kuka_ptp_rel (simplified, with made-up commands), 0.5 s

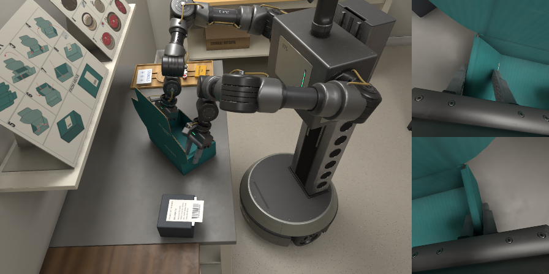R joints 104 21 -123 97 -47 -11 -33, 626 -147 29, 41 13 -90, 31 -95 0, 10. L joints 110 -4 -121 101 -71 -9 32, 553 64 55, 42 18 -89, 33 -94 -3, 46. Torso joints 638. Base. Camera 677 764 943, -17 -65 -74, -95 32 -6

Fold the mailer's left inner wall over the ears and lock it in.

R: PTP_REL {A1 -0.04, A2 -0.03, A3 -0.01, A4 -0.15, A5 0.03, A6 0.09, A7 -0.08}
R: GRIP(7.4)
L: PTP_REL {A1 -1.25, A2 -1.33, A3 -1.60, A4 -1.41, A5 -1.71, A6 1.32, A7 -1.30}
L: GRIP(23.9)
